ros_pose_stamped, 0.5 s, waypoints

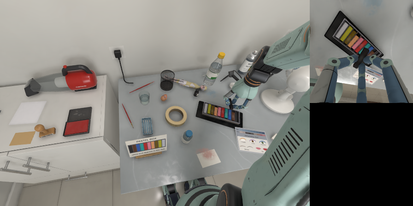R 336 -231 108, -1 1 -100, -29 -96 0, 14, tips 0 -18 146, 11 8 144, -11 8 144. Base. Head -10 56. Camera 54 197 635, 55 -10 -83, -17 -98 0
pose: {position: {x: 0.3365, y: -0.2313, z: 0.1081}, orientation: {x: -0.989, y: 0.146, z: 0.005, w: 0.003}}
gripper: {position: 0.0143}
thumb: {thumb_x: 0.0000, thumb_y: -0.0178, thumb_z: 0.1458}
index: {index_x: 0.0107, index_y: 0.0083, index_z: 0.1444}
middle: {middle_x: -0.0115, middle_y: 0.0083, middle_z: 0.1444}
base: {forward: 0.0000, left: 0.0000, turn_left: 0.000}
head: {pan: -0.176, tilt: 0.976}

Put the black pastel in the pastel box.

pose: {position: {x: 0.3213, y: -0.2537, z: 0.0951}, orientation: {x: -0.968, y: 0.251, z: 0.021, w: -0.009}}
gripper: {position: 0.0000}
thumb: {thumb_x: 0.0000, thumb_y: -0.0126, thumb_z: 0.1436}
index: {index_x: 0.0096, index_y: 0.0046, index_z: 0.1432}
middle: {middle_x: -0.0093, middle_y: 0.0052, middle_z: 0.1432}
